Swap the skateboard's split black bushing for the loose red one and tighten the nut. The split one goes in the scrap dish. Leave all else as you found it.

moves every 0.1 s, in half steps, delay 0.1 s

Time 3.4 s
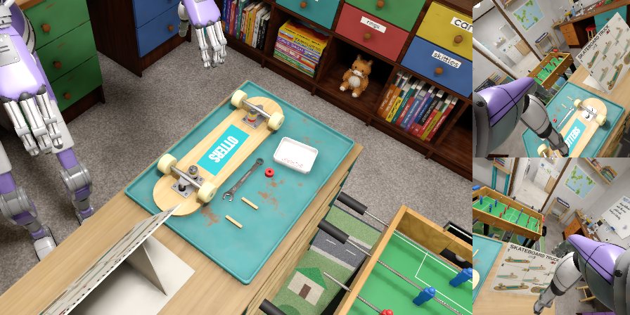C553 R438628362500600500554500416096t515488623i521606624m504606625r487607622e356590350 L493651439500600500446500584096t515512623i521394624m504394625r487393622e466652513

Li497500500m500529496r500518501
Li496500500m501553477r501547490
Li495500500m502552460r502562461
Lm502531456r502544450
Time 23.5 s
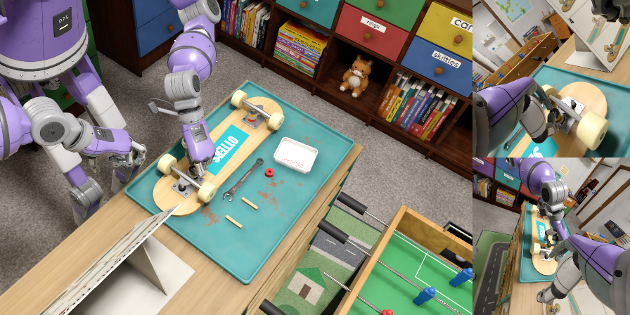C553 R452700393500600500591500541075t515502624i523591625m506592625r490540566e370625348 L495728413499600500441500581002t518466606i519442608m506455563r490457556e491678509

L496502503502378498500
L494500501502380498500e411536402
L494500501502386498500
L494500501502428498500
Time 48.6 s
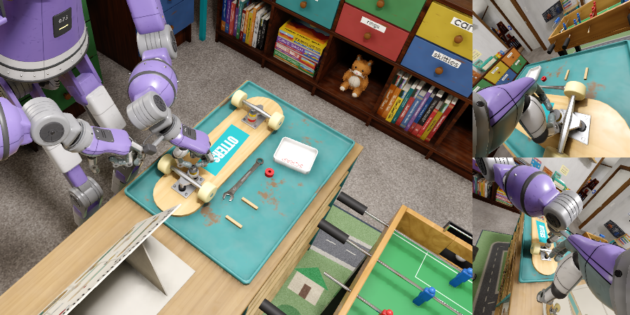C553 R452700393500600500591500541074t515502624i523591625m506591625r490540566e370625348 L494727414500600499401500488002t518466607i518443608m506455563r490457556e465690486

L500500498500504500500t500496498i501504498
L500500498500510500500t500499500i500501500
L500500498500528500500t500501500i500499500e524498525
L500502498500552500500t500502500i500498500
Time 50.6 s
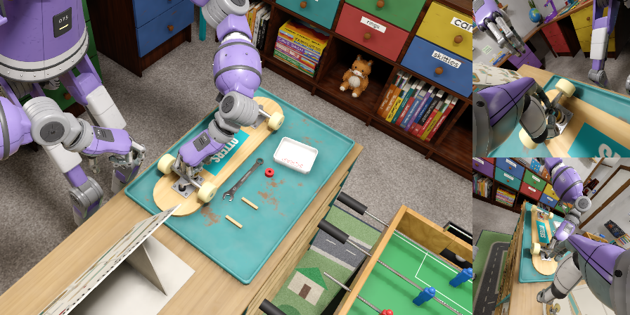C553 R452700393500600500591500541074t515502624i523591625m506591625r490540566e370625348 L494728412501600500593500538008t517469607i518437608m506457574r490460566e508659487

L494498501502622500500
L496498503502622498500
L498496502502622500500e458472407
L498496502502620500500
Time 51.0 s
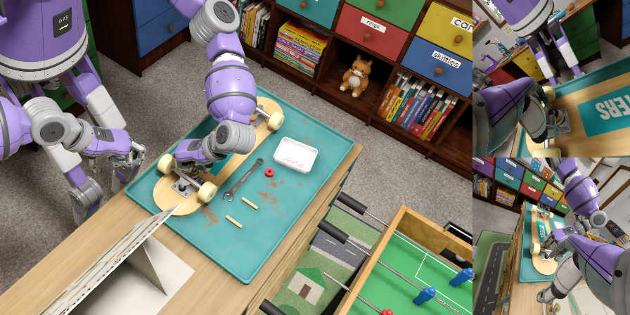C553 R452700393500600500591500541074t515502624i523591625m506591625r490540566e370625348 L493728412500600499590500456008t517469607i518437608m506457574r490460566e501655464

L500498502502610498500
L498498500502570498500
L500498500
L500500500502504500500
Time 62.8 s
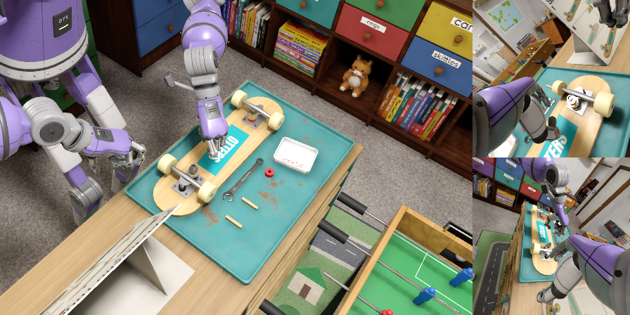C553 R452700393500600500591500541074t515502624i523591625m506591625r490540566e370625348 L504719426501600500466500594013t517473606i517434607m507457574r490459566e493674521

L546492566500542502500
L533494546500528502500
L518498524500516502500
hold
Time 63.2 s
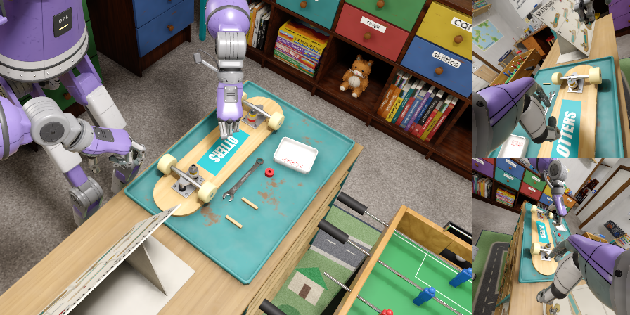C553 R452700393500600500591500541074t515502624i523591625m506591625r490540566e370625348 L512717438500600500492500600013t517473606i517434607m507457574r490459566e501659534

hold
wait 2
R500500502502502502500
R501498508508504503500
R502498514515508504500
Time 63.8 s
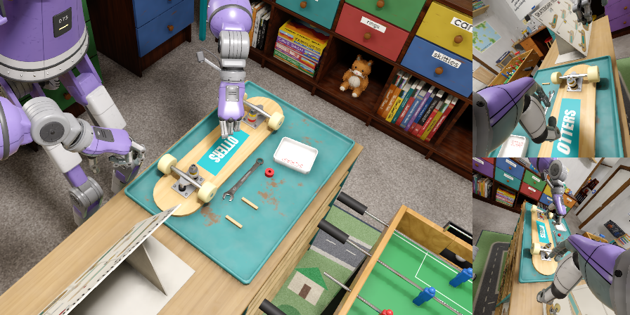C553 R452700393500600501592500540074t515502624i523591625m506591625r490540566e370625348 L512717438499600500493500600013t517473606i517434607m507457574r490459566e501658534

R503496520519512505500
R502494526525516508500
R505490534532518511500
R508486537537522515500
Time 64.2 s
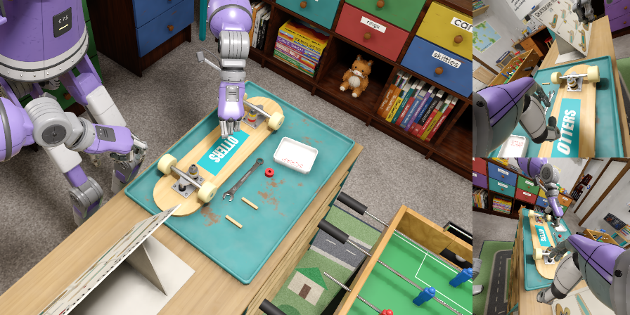C553 R452699398496599514594499533074t515502624i523591625m506591625r490540566e371626348 L512717438499600500493500600013t517473606i517434607m507457574r490459566e501658534

R510482541543526518500
R514476542547532519500e518498497
R519470544552534521500e518496495
R525464543556538524500e520500497
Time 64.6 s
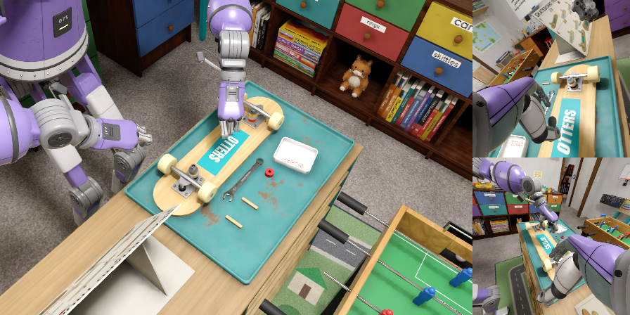C553 R454695407490589544599503515074t515502624i523591625m506591625r490540566e374626347 L512717438499600500493500600013t517473606i517434607m507457574r490459566e501658534

R532458540563542529500e520504497
R539452535566546533500e522506499 L502498500
R545452528568548534500e522504499
R552448523573552540500e524504498
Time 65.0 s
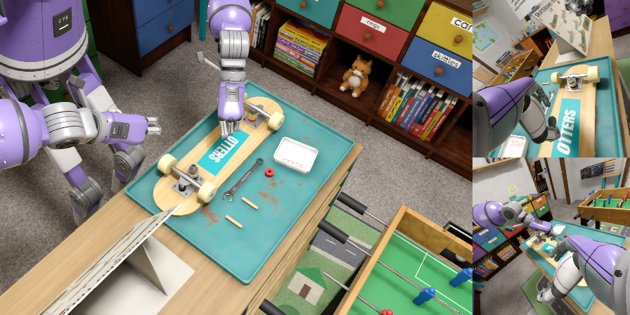C553 R461686417493561579597521491074t515502624i523591625m506591625r490540566e378627347 L512717438499600500493500600013t517473606i517434607m507457574r490459566e501658534

R558448510573552542500e526504498
R565450501575554545500e526504498
R571456487578558549500e526504500
R573462477578558549500e526504500
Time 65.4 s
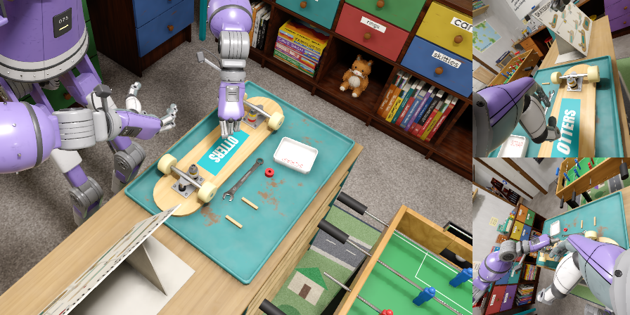C553 R473673420516514598579558478074t515502624i523591625m506591625r490540566e383627346 L512717438499600500493500600013t517473606i517434607m507457574r490459566e501658534

R576474467581560553500
R573486459579560555500
R570498451580562559500
R563512446582562561500
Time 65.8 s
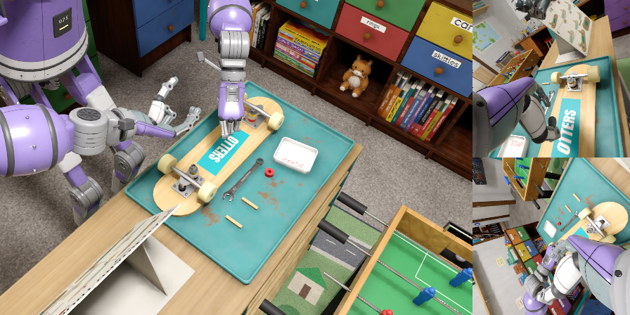C553 R490666413557476579544589495074t515502624i523591625m506591625r490540566e389629346 L513717438499600500493500600013t517473606i517434607m507457574r490459566e501658534

R555526445580562559500
R547538447580564561500e529502504
R535546452576560562500e529502504
R524554458574560562500e529502504
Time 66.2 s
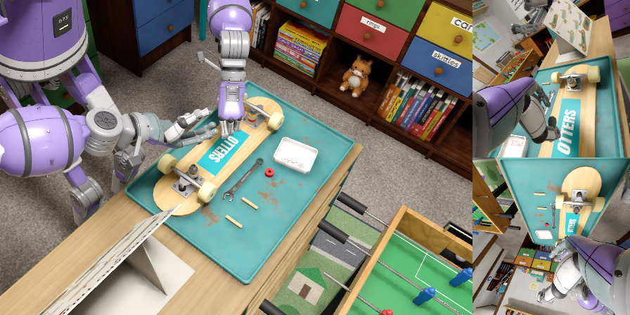C553 R503670400593477529511592538074t515502624i523591625m506591625r490540566e395629347 L513717438499600500493500600013t517473606i517434607m507457574r490459566e501658534

R511562468572558560500
R503562477570558560500
R492564487568558561500
R483560496563556559500e527500506
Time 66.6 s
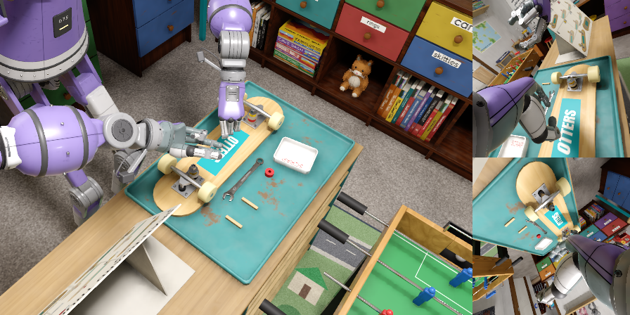C553 R507684391598516485501563578074t515502624i523591625m506591625r490540566e401629348 L512717438499600500493500600013t517473606i517434607m507457574r490459566e501658534

R477556507559552558500e523504507
R472550516557548556500
R469542523552546553500
R468534527546542552500
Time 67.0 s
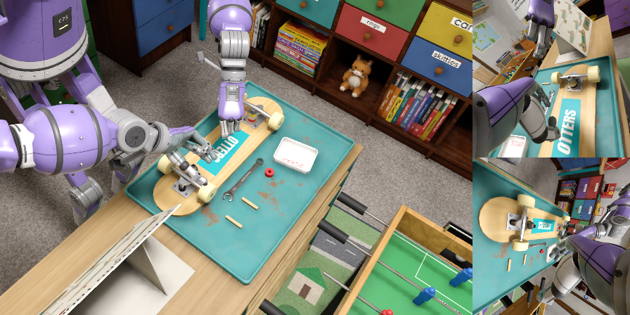C553 R501697391572562470516528595074t515502624i523591625m506591625r490540566e406630349 L513717438499600500493500600013t517473606i517434607m507457574r490459566e501658534

R466526531544540550500
R468518533539536547500
R470514533534532541500e519498505
R472510532530528538500e517496504
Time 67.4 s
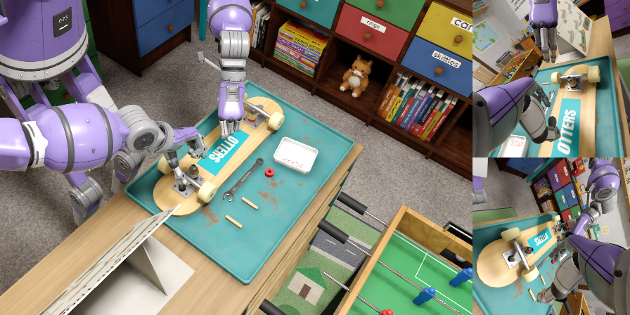C553 R493704397537590478538507592074t515502624i523591625m506591625r490540566e410630350 L513717438499600500493500600013t517473606i517434607m507457574r490459566e501658534

R476504530527524534500e515498504
R480500527522520529500e511500504
R485500522518516524500e508500503
R487500518513512518500e507500503
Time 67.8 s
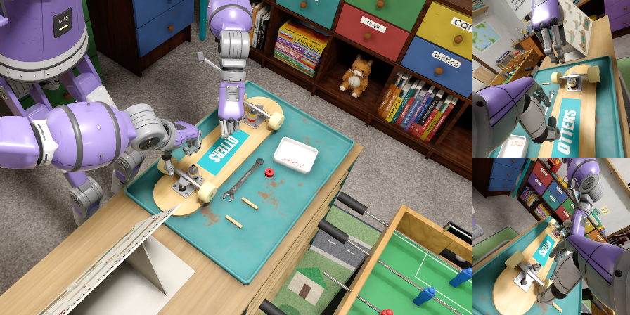C553 R487706404511599492553501585074t515502624i523591625m506591625r490540566e413630351 L513717438499600500493500600013t517473606i517434607m507457574r490459566e501658534

R490500514510508513500e504500501
R495498509507506507500
hold
hold
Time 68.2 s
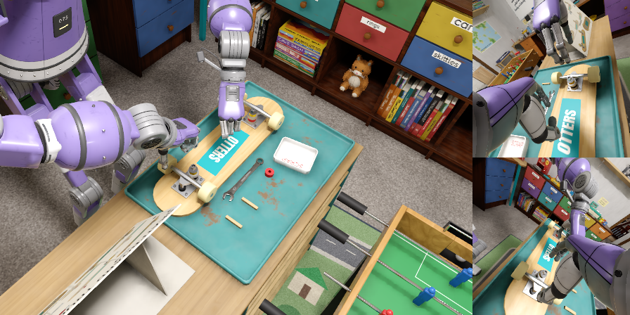C553 R485706408501600500558500581074t515502624i523591625m506591625r490540566e414630351 L513717438499600500493500600013t517473606i517434607m507457574r490459566e501658534

hold
R506512501
R514530502500500502500
R527550504
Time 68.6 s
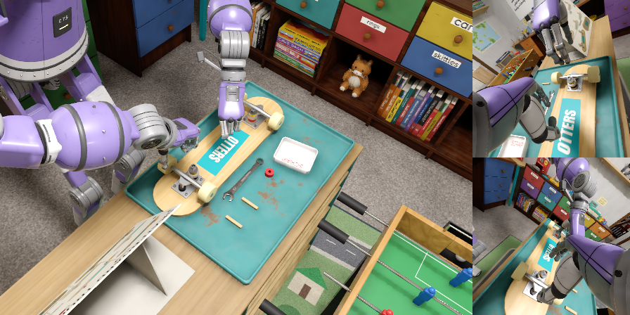C553 R485706408501600500559500581074t515502624i523591625m506591625r490540566e414630351 L512717438499600500493500600013t517473606i517434607m507457574r490459566e501658534

R533564505
R527574506
R515570504
R504556499e513530516
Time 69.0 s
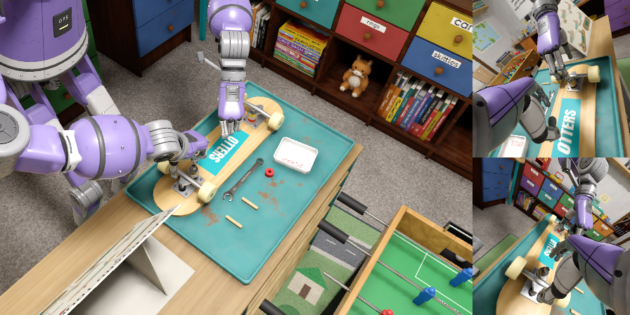C553 R491719409499600501559500581074t515502624i523591625m506591625r490540566e420639356 L513717438499600500493500600013t517473606i517434607m507457574r490459566e501658534

R500544500
R500534500
R500526500
R500514500
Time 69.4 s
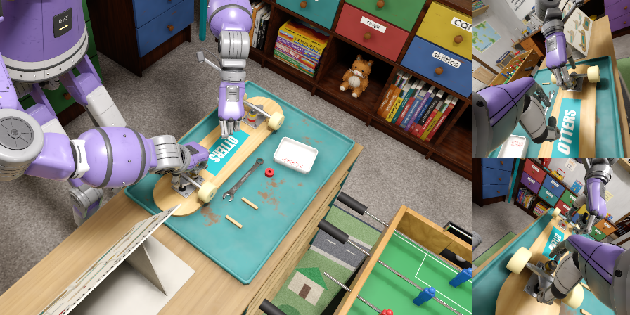C553 R491729409499600500559500581074t515502624i523591625m506591625r490540566e422645359 L512717438499600500493500600013t517473606i517434607m507457574r490459566e501658534

hold
hold
R500500500
Rt500503500i500497500m500497500
Rt500509500i500491500m500492500
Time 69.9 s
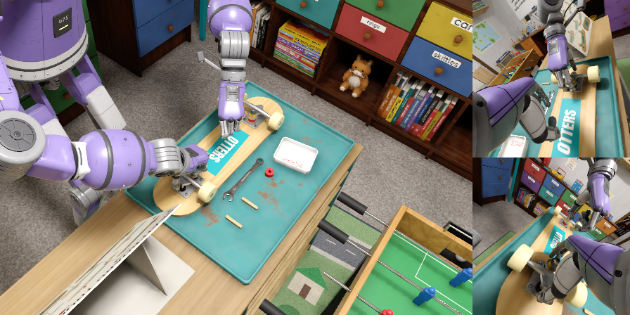C553 R491731409500600500559500581074t515502624i523591625m506591625r490540566e422646360 L513717438499600500493500600013t517473606i517434607m507457574r490459566e501658535

Rt500504500i500498500m500499500
Rt500515500i500493500m500493499r500501498
Rt500503500i500496500m500496500r500501500
Rt500499500m500495500r500500501
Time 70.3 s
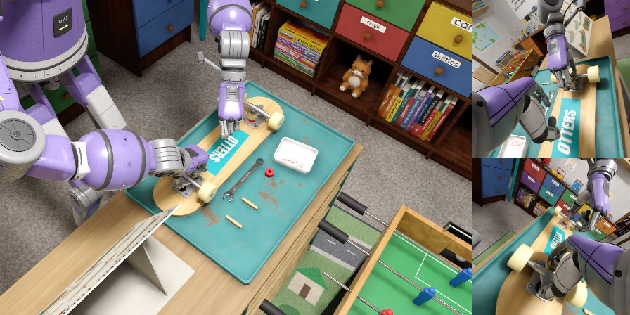C553 R491731409500600500559500581059t515511625i523585625m506585625r490540565e422646360 L513717438499600500493500600013t517473606i517434607m507457574r490459566e501658535

Rt500508500i500496500r500500501
Rt501525496i499491499m500491498r500500498
Rt503538491i499484498m499485496r500500497
Rt503537491i499483498m499484496r500500497
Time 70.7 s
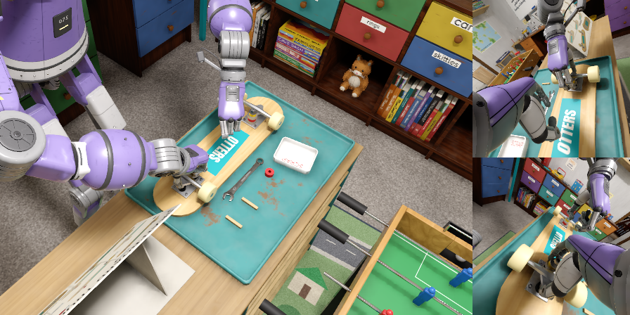C553 R491731409500600500559500581056t515512624i524584625m506584625r490541565e422646360 L513717438499600500493500600013t517473606i517434607m507457574r490459566e501658535

Rt502534492i498482498m500482496r500500497
Rt502528494i498486498m501484497r500500497
Rt501521496i498490499m501488498
Rt501516498i498493500m501491499r500501497
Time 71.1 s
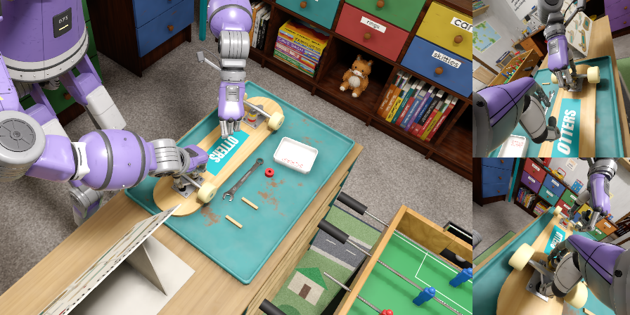C553 R491731409500600500559500581055t515513624i525582625m505584625r490541561e422646360 L512717438499600500493500600013t517473606i517434607m507457574r490459566e501658534

Rt500512499i498496500m501493499
Rt500509499i498497500m501494499r500501497
Rt500508500i498497500m501495500r500501498
Rt500512499i498495500m501493499
Rt501518498i498492500m501491499
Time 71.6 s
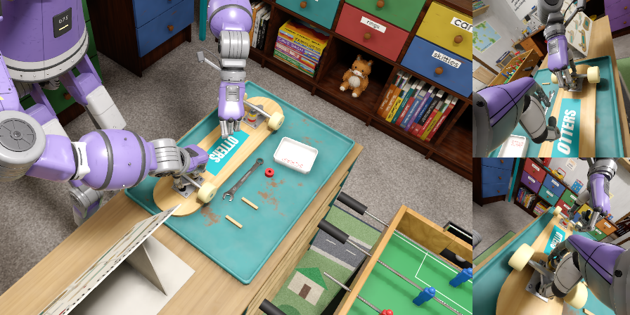C553 R491731409500600500559500581057t515511625i524583626m506584625r490542557e422646360 L513717438499600500493500600013t517473606i517434607m507457574r490459566e501658535

Rt502526496i498488499m501487498
Rr500501499 Lt501502504i499496506m499500504
Lt501512514i500484516m499498521
Rm500487497 Lt500525518i502470517m498477542
Lt499533512i504469509m500445544
Lt500526504i506479501m501447528
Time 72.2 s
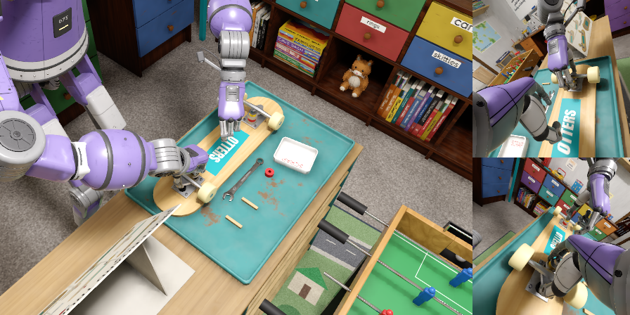C553 R491730409500600500559500581055t515512625i524582626m506584625r490543556e422646360 L512717438499600500493500600035t518485620i517416624m505454597r490459566e501658534

Lt498514499i505491499m502463509
Lt498506498i503497499m501483500
Lt498503499
Rt501523496i498490499m501488498 Lt499495501i501502501m500501500
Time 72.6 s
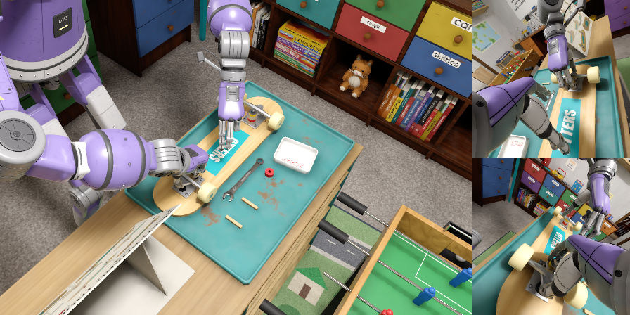C553 R491731409500600500559500581055t515512625i524582626m506584625r490543556e422646360 L512717438499600500493500600096t516510623i523395625m506398626r490459566e501658534

R502494500t501522497 Lt499488501i501506500m500509500
R502484500t501521497i498491499m501489498 Lt500484501i500510500m500512500
R500476500t501520497 Lt500488500i500510500m500511500
R500474500i498492499m501490498 Lt500488500i500510500m500512500
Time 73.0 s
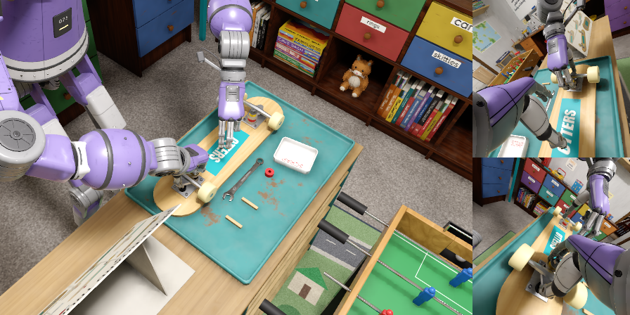C553 R491729409500600500558500581055t515512625i524582626m506584625r490543556e422645359 L513717438499600500493500600081t515500624i524404626m506404625r490459566e501658534

R500474500t501519497 Lt500487500i500510500m500512500
R500476500 Lt500493500i500510500m500512500
R500474500 Lt500496500i500510500m500505500
R500472500 Lt500497500i500504500m500505500
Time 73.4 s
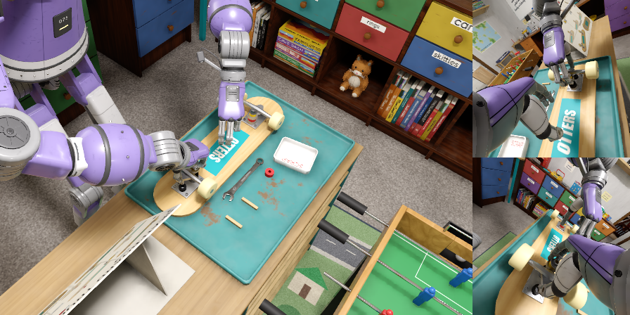C553 R491724409500600500559500581056t516512625i524582625m506584625r490543556e421642358 L513717438499600500493500600054t515486624i524417626m506418626r490459566e501658535

R500478500 Li500504500
Lt499500500m500501500
Rt500518497 Lt500495499i500505499m500503499r500500499
Lt500499500i500501500m500501500r500501500
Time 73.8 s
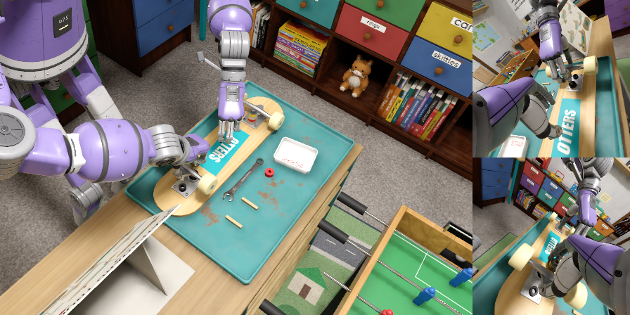C553 R491720409500600500559500581056t516512624i524582625m506584625r490543556e421640357 L513717438499600500493500600046t515484624i524424626m506423626r490459566e501658535

hold
R489498494t501518498m501491498 Li500498500r500500501
R474498486e480488487
R451496471
R433494459 L498500498
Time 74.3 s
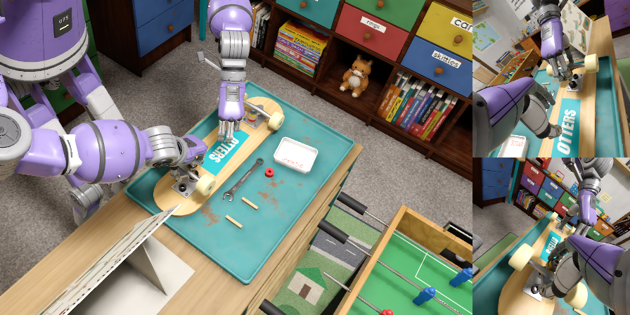C553 R489720408500600500559500581056t515512624i524582625m506584625r490543556e419639356 L513717438499600500493500600044t515483624i524424625m506424625r490460566e501658535

R423494455 L490502487
R421494455 L479502471
R434494461e434482479 L464504451
R453496473 L454506436500500498500
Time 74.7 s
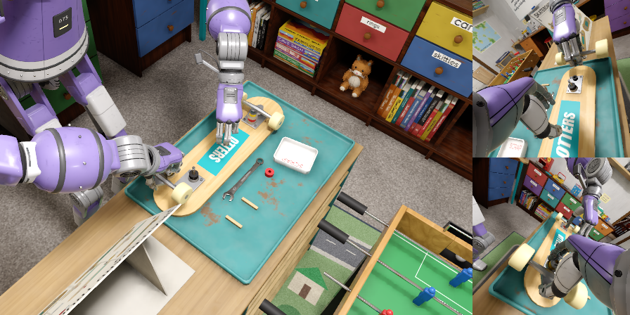C553 R474719399500600500559500581056t515512624i524582625m506584625r490543556e403637350 L511717435499600500493500600044t515483624i524424625m506424625r490460566e501660532

R476496485498498500500 L447506427
L446506425
L449518431
L456532438
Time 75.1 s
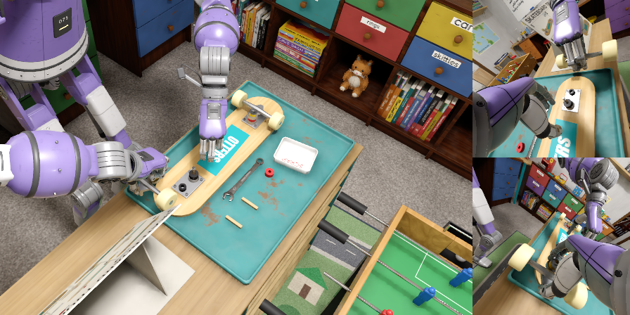C553 R468719395500600500558500581056t515512624i524582625m506584625r490543556e397635348 L500719421500600500493500600044t515483624i524424625m506424625r490460566e499669520

L470546460
L487552484
L498548500
L500538502
